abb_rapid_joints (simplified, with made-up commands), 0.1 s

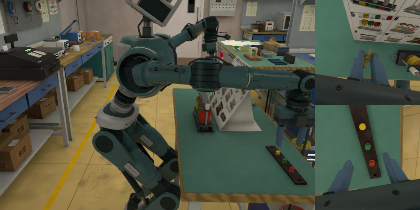R joints 105 41 -112 67 -75 84 -79, 572 -321 88, 0 0 -100, 98 20 0, 57. L joints 113 65 -83 133 109 -101 70, 323 232 204, 14 0 -99, 0 -100 0, 14. Torso joints 250. Base. Camera 279 -1149 525, -16 91 -37, 98 17 0
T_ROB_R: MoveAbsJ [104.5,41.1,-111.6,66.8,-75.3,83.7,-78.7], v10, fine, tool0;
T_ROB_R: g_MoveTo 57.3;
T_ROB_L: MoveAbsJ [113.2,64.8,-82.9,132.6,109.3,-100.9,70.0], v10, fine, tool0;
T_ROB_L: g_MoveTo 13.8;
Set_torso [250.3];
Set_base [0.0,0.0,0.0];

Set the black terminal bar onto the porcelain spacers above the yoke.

T_ROB_R: MoveAbsJ [101.3,40.7,-111.8,66.8,-76.3,80.5,-78.6], v200, fine, tool0;
T_ROB_L: g_MoveTo 7.9;
Set_base [0.1,0.0,0.0];
